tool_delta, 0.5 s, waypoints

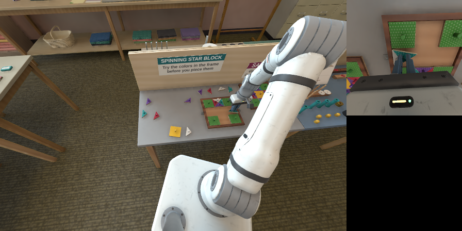R 387 684 484, 0 100 0, -99 0 -17, 9. Base. Camera 736, 0 84 54, 100 0 0

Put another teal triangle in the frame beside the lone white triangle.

R501500509500500500491 B500500500
